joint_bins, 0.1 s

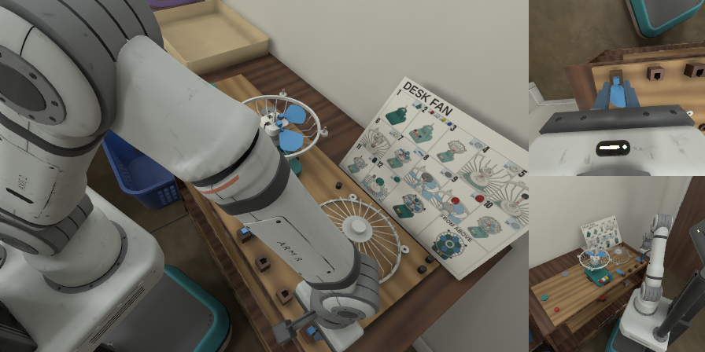R joints 71 31 111 -3 40 134, 216 -462 80, -4 2 -100, 38 93 0, 24. Torso joints 475. Base. Camera 54 -438 674, 53 34 -78, 57 -82 3

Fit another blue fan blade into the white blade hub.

128 132 128 128 125 128 55 128 128 128 128
